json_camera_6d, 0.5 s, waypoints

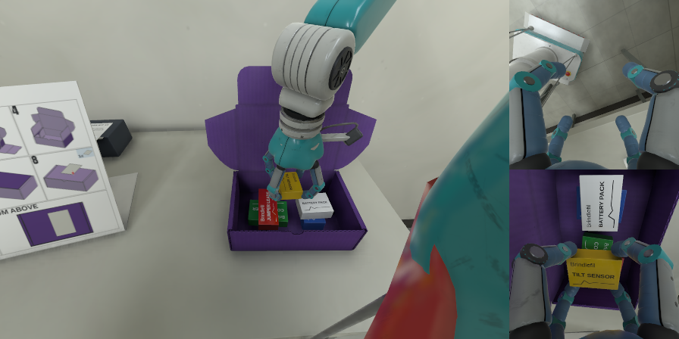R 66 27 373, 1 70 72, -66 54 -52, 55, tips 0 -34 123, 34 0 122, 0 34 122, -34 0 123. L -320 291 67, -1 74 67, -93 25 -28, 84, tips 0 49 123, 48 0 123, 0 -49 123, -49 0 123. Base. Head -44 42. Camera 381, 0 -74 -67
{"right": {"position": [0.066, 0.027, 0.373], "rotation": [0.752, 0.469, -0.464, -0.659, 0.544, -0.519], "gripper": 0.055, "thumb": [0.000, -0.034, 0.123], "index": [0.034, 0.000, 0.122], "middle": [0.000, 0.034, 0.122], "ring": [-0.034, 0.000, 0.123]}, "left": {"position": [-0.320, 0.291, 0.067], "rotation": [0.374, 0.622, -0.688, -0.927, 0.247, -0.281], "gripper": 0.084, "thumb": [0.000, 0.049, 0.123], "index": [0.048, 0.000, 0.123], "middle": [0.000, -0.049, 0.123], "ring": [-0.049, 0.000, 0.123]}, "base": [0.000, 0.000, 0.000], "head": [-0.767, 0.732]}

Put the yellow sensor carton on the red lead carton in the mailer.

{"right": {"position": [0.029, 0.065, 0.401], "rotation": [0.751, 0.489, -0.444, -0.661, 0.555, -0.505], "gripper": 0.040, "thumb": [0.000, -0.029, 0.121], "index": [0.026, 0.000, 0.120], "middle": [0.000, 0.027, 0.120], "ring": [-0.026, 0.000, 0.121]}, "left": {"position": [-0.319, 0.291, 0.067], "rotation": [0.374, 0.622, -0.688, -0.927, 0.247, -0.281], "gripper": 0.084, "thumb": [0.000, 0.049, 0.123], "index": [0.049, 0.000, 0.123], "middle": [0.000, -0.049, 0.123], "ring": [-0.049, 0.000, 0.123]}, "base": [0.000, 0.000, -0.001], "head": [-0.767, 0.732]}
